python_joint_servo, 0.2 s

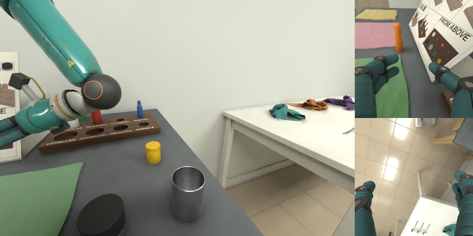R joints 105 66 -53 101 114 -115 -23, 394 -196 1211, 0 0 -100, 0 100 0, 126, tips 0 -75 146, 12 74 147, -12 74 147. L joints 96 91 -135 129 -88 106 109, 83 504 947, -76 55 -35, 58 81 1, 49, tips 0 34 145, 12 -33 147, -12 -32 147. Torso joints 483. Base. Head 46 21. Camera 173 67 1079, 65 67 -35, 72 -70 0
right.servo_j([1.827, 1.145, -0.919, 1.756, 1.996, -2.005, -0.406])
right.gripper.move(0.126)
right.move_thumb(0.000, -0.075, 0.146)
right.move_index(0.012, 0.074, 0.147)
right.move_middle(-0.012, 0.074, 0.147)
left.servo_j([1.677, 1.580, -2.350, 2.257, -1.538, 1.856, 1.894])
left.gripper.move(0.049)
left.move_thumb(0.000, 0.034, 0.145)
left.move_index(0.012, -0.033, 0.147)
left.move_middle(-0.012, -0.032, 0.147)
torso.move(0.483)
base.move(0.000, 0.000, 0.000)
head.move(0.799, 0.360)

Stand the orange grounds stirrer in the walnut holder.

right.servo_j([1.831, 1.146, -0.917, 1.758, 1.997, -2.008, -0.404])
left.servo_j([1.531, 1.723, -2.280, 2.283, -1.589, 1.843, 1.904])
left.gripper.move(0.050)
left.move_index(0.012, -0.032, 0.147)
